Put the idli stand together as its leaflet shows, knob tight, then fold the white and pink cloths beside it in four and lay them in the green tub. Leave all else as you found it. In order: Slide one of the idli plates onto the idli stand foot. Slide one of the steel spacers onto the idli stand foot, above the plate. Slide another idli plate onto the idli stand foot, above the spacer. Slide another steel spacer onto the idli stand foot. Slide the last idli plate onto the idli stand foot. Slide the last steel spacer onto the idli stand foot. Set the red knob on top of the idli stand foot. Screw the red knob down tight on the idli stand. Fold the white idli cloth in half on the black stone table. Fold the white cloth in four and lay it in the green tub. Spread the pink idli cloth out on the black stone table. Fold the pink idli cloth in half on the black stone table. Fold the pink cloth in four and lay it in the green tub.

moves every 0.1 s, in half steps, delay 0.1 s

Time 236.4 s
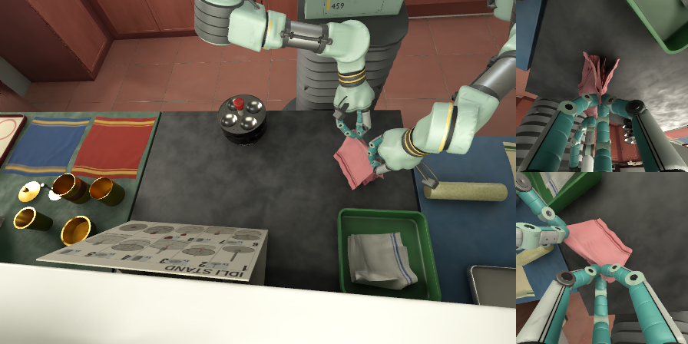C563 R551656352521592466451539578001t500490647i507502647m492502646e472582381 L559654330480594527457516411000t500506647i507492648m493498648e619586365

R493464449505448504500 L533474473501444498500
R492474451505448504500m526488480 L529480478501444498500t500488494m517507490
R491480448505448504500 L530484481501442498500e533490508
R491484446503448503500 L529486485503442499500e533488509
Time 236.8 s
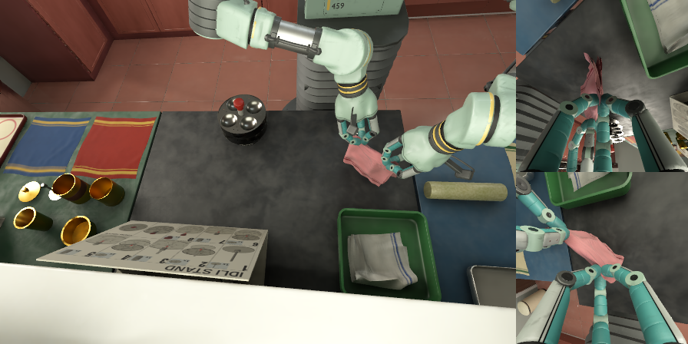C563 R550649342527593477429536561000t500491647i507503647m492501646e470580382 L565649324474595519489516402000t500506647i507492649m493499648e627583366

R493486442503448503500 L528486487503442499500
R493486440503446503500 L525488490503442499500t500486492i481515487m520509487
R497488437503446503500 L522490493501442498500t500488494i484513489m517507490
R499488438503448503500 L522490493501442498500
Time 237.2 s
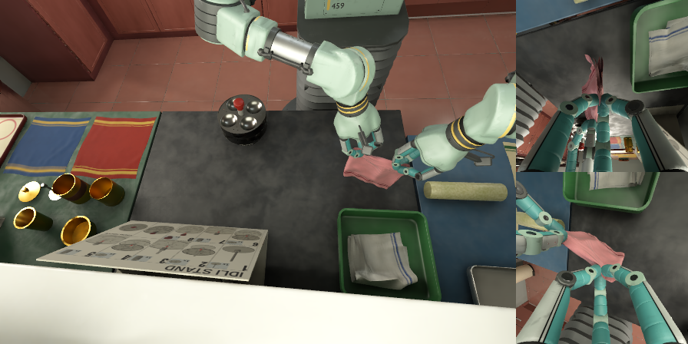C563 R549647333531594488413533538000t500491647i507503647m492501646e474582380 L569647321469595511522518404000t500506647i506492649m493499648e633580368

R501490443503452503500 L518488491501442498500
R505488451503458503500i473485478 L515490493503446499500
R502492469501472503500 L508492496503462499500t500486492i481515487m520509487
Lt500484490i479517484m522510485
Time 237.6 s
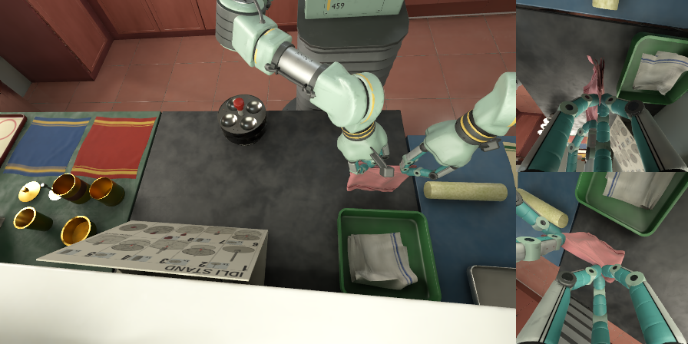C563 R549646322531595500406531512000t500491647i507503647m493499645e485585377 L573646319468595500553518417000t500506647i506492649m493498648e638578370

Lt500485492i481516486m520509487
R497496503498498499500 Lt500488494i484514489m517507490
Lt500487493i483514488m518508489
Lt500488494i484514489m517507490
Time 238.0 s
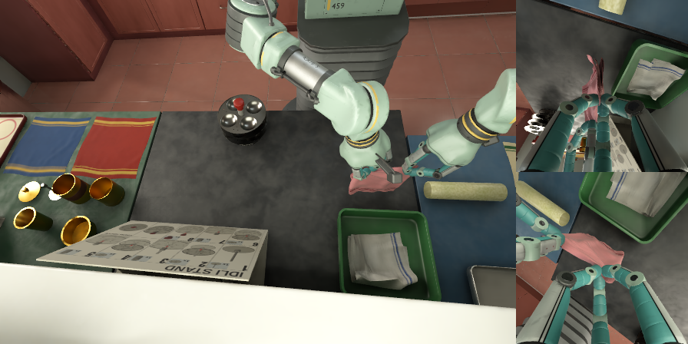C563 R549646320531595502405530506000t500491647i507503647m493499645e488585376 L573645318468595498560519422000t500506647i506492649m493498648e639577371

L501498503
hold
hold
Lt500488493
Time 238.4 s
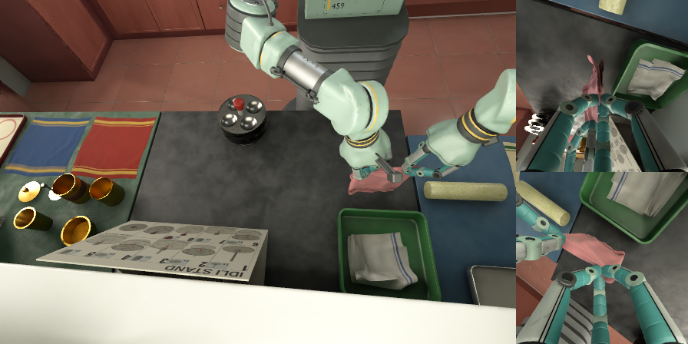C563 R549645320531595501405531506000t500491647i507503647m493499645e488585376 L573646318469595499560519422000t500506648i506492649m493498648e639577371

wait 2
Lt500487493i483515488m518508489
Lt500485491i480516485m521509486
Lt500483490i478517483m524511484
R499498502500502500500 L499498502t500480488i474519479m527513480
R499502496497514501500 L500504489497494503500t500478486i472521476m529514477
R500508489497528503500 L499514474494488506500t500477485i471521475m530515476
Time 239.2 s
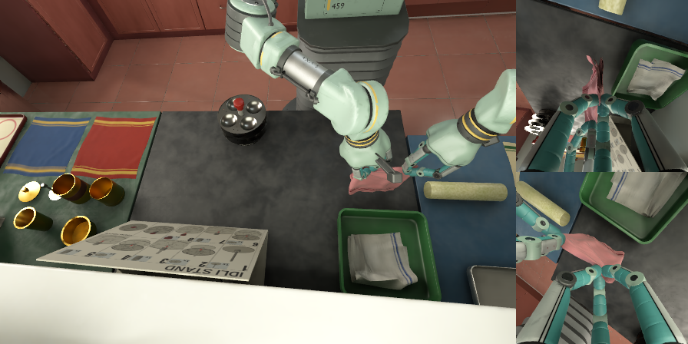C563 R549645320531595501405531506000t500491647i507503647m493499645e488585376 L573646318468595499560519422000t500506647i506492649m493498648e639577371

R500510483495540502500 L496520456485484507500
R501512479495544502500 L494524445476488507500t500479487i473520478m528514479
R502512475493544502500 L492522440468492506500t500478485i471521475m530515476
R502512471489538502500 L488520437465496504500
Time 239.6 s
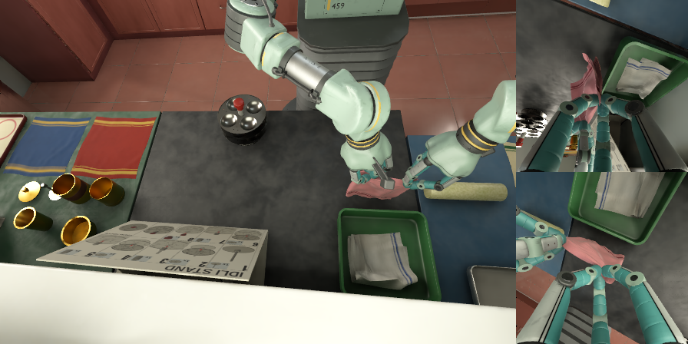C563 R550648317529595492408530526000t500491647i506503647m493499645e487585376 L572649310465593488565514425000t500506647i506492649m493498648e639581370

R499514460480526502500 L491522435465498504500
R496516446470514502500 L491526435465500504500
R490522433463504504500 L494530434465500503500
R488528426458500504500 L495534435467500503500
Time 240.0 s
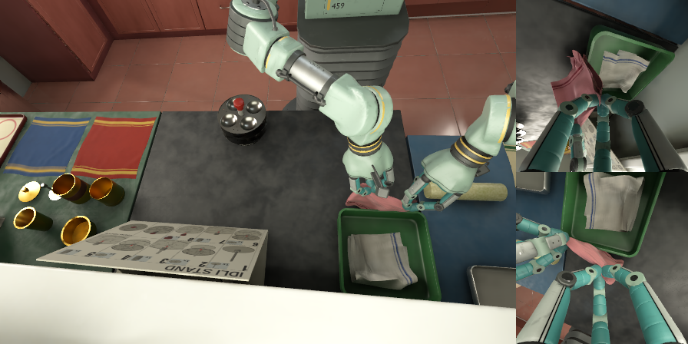C563 R550651308526594477413533536000t500491647i506504647m493499645e488587375 L571654298463588469565501424000t500506647i506492648m493498648e639585369

R489534424458500504500 L499536438470500502500
R488540426458500504500 L499540442473500503500
R489544430463500504500 L500540447476500502500
R487546434467500503500 L498542451476500502500
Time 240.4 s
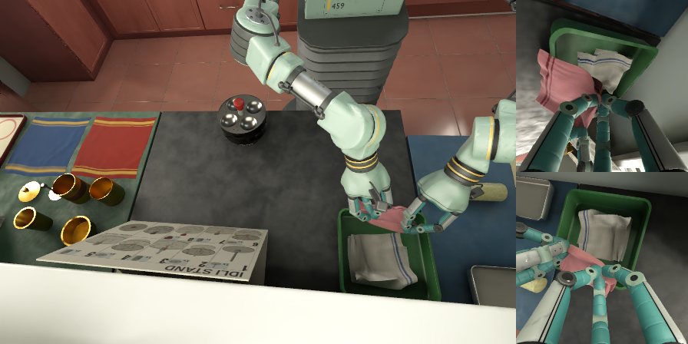C563 R548657294523587456412538528000t500491647i506503647m493499645e489592374 L570660287461581455565490425000t500505647i506492648m493498648e637592367

R488548438471500503500 L498542453478500501500
R488550443471500503500 L499544455480500502500
R489550447475500504500 L500542458483500500500
R490550450478500503500 L499542461483498500500
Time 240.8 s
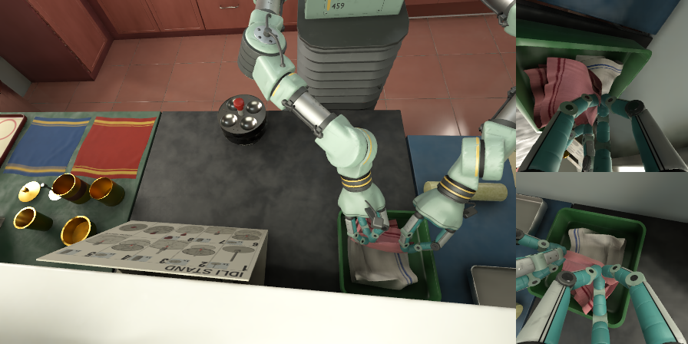C563 R547665283522578442411541521000t500491647i506503647m493499645e492601373 L570667278460574446565482426000t500505647i506492648m493498648e634600365

R489548452482500502500 L498538463485498499500
R491546454482500502500 L498534463487498500500
R490540456485500501500 L499530466489500500500
R492532463487500502500 L500526470489500500500
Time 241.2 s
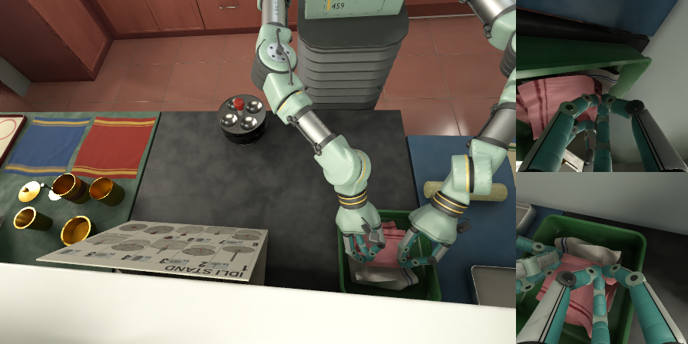C563 R546674274522572434411542517000t500491647i506503647m493499645e498611372 L569674271460570441566476428000t500505647i506491648m493498648e629609364

R492520476 L500516481
hold
hold
hold
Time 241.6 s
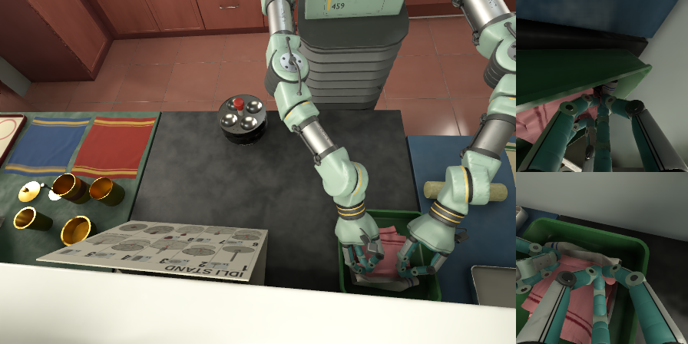C563 R546677269522569431411542515000t500491647i506503647m493499645e505618373 L569677267460567438565474429000t500505647i506491648m493498648e625615363

hold
Rm524490482
Rt500516490i481489485m518494487 Lt500485490i479517482m522511483
Rt500501496i497498495m502503497 Lt500501497i496507493m505500494
Rt500489499i510506499m490510501 Lt500514499i510499497m491492498
Rt500487500i512508500m487511502 Lt500516501i513498499m488490500
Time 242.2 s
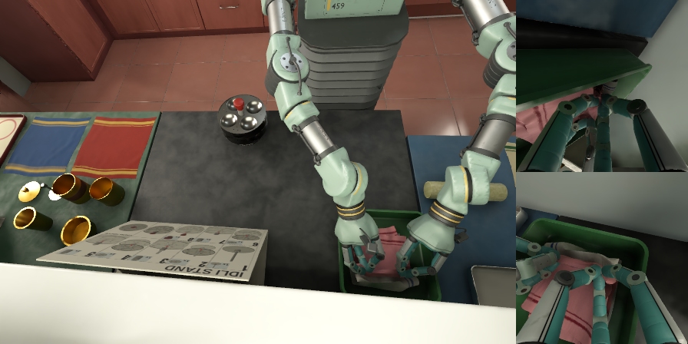C563 R546677269522569431411542515002t500489646i508504645m492499644e505618373 L569677267460567438566474429001t500507645i507492647m492498646e624615363

Rt500488501i513508502m487512503 Lt500515501i514496500m487490501
Rt500495501i506504502m494506502 Lt500505501i507497501m493496501
Rt500499500m499502501 Li502499500m498499500
R499494508t500501500i499500500 L497494508
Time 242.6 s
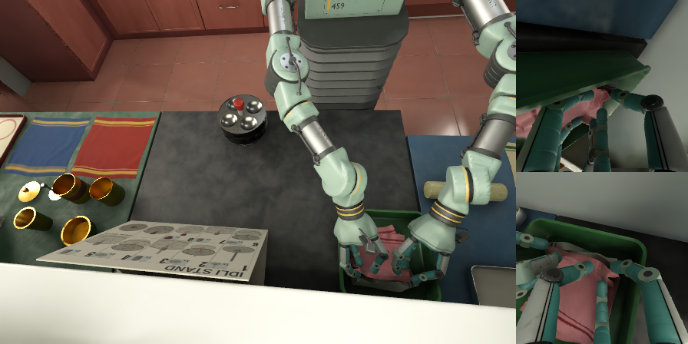C563 R545677269521569431411542515029t500477647i520511647m480511647e505618373 L569677267460567438566474429029t500523647i520489646m480489646e625615364

R500476511 L499478510t500499500i499500500
R500454517t500501500 L498456516
R497430527 L502434524
R493418538 L505420534
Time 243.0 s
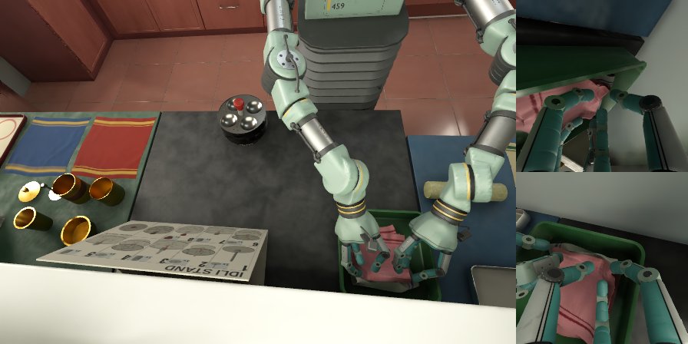C563 R545673270521569431411542515028t500478647i519511647m481511647e503616373 L569674268460567438566474429028t500522647i519489646m481489646e626613363

R485416556 L517418548
R477420577 L528420565e567418519
R469426595 L539426582e579418528
R465430606502500501500 L543430594e583422536
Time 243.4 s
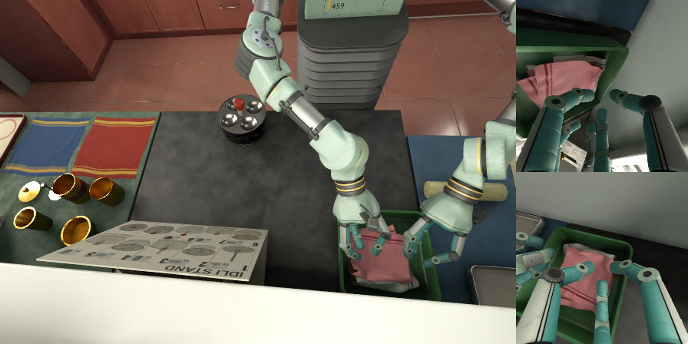C563 R543660279521569431411542515027t500478647i519511647m481511647e490602373 L573661275460567438566473429028t500522647i519489646m481489646e635600365

R463440612511502504500e425414533 L534440601506508489500
R461452616525506509500 L522450607515516476500
R461464618538510513500 L503460611522526461500
R460472620546510514500 L490470613528534450500
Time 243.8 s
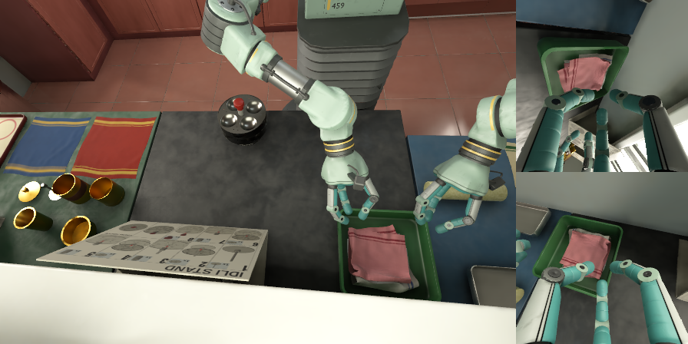C563 R536650297518574435410539519027t500478647i519511647m481511647e475587379 L578651292463573442560471425028t500522647i519489646m481489646e648585372

R461476622548510515500 L478474615529538447500
R459478621550510515500 L476478617531540443500
R462480620547510517500 L474478616530538445500
R465480613547510517500 L475478612529536447500
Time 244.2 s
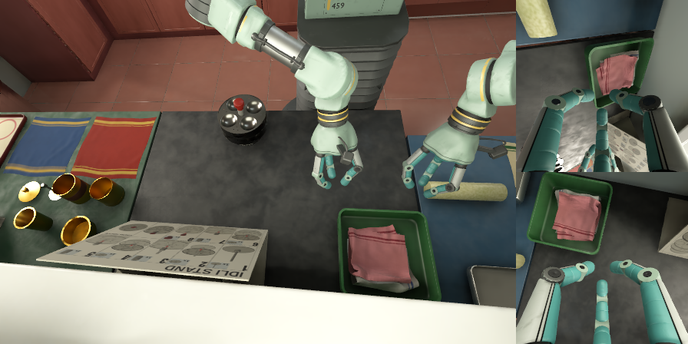C563 R529647318507590456409524534027t500478646i519511647m481511647e471574384 L576647311478590462534470411028t500522647i519489646m481489646e643571375

R471484596540508512500 L479482595526530456500
R478486575533506509500 L484486575521524465500
R488492547 L490492545514516479500
R496494524509502503500 L496494524506508489500
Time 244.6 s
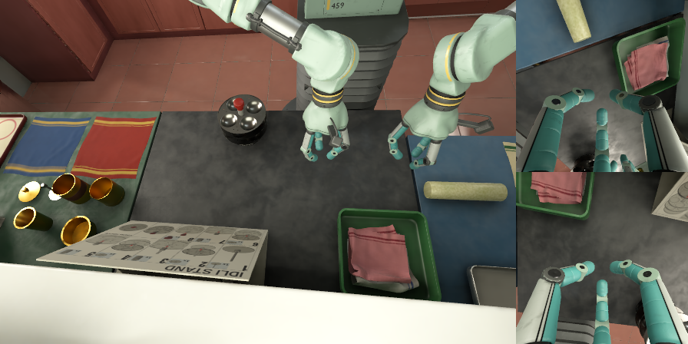C563 R524645334499597477409509541027t500478646i519511647m481511647e470567387 L574645327496597477511478403028t500522647i519489646m481489646e632561376

hold
L501498503501500498500
R501498503
hold
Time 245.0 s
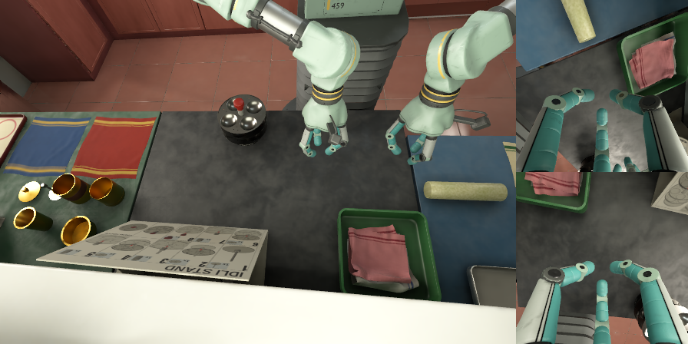C563 R524645335498598479410507542027t500478646i519511647m481511647e470566388 L573645328498598479508479403028t500522647i519489646m481489646e629559376

hold
hold
hold
hold
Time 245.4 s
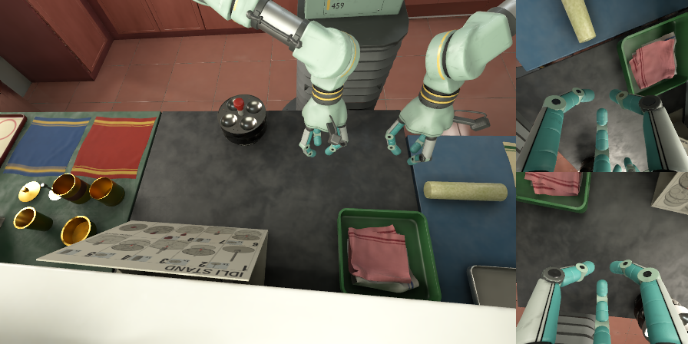C563 R523645335498598479410507542027t500478646i519511647m481511647e470566388 L573645328499598479508479403028t500522647i519489646m481489646e629559376

hold
hold
hold
hold
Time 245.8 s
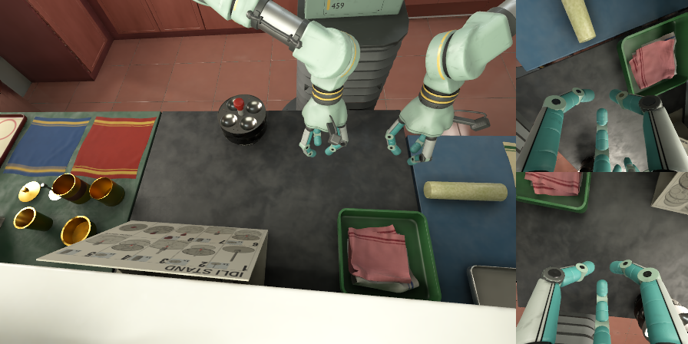C563 R523645335498598479410507542027t500478646i519511647m481511647e470566388 L573645328499598479508479403028t500522647i519489646m481489646e629559376

done
